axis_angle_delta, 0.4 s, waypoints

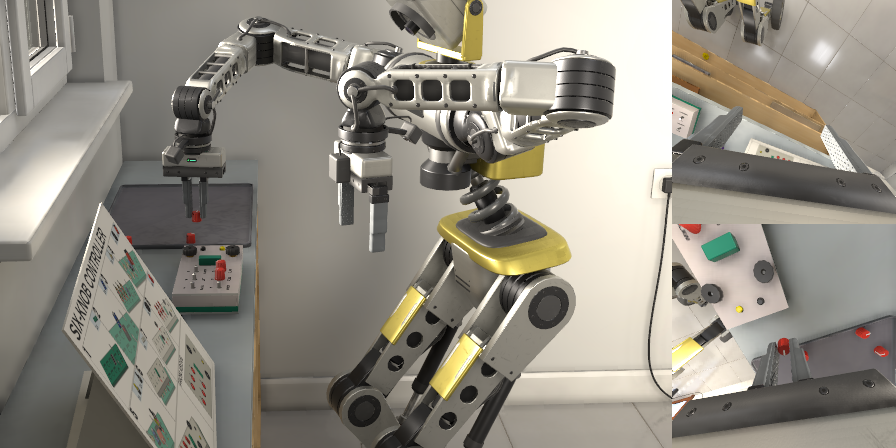R 448 -219 96, 0 0 -100, 92 -40 0, 16. L 321 312 223, 0 0 -100, 0 100 0, 110. Base. Camera 830 1588 710, -33 -89 -33, -94 34 1

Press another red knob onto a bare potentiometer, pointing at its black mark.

right position: 2.1 8.5 0.2; rotation: 0.00 0.00 1.00 39.7; gripper: 0.0
left position: 0.0 0.0 0.0
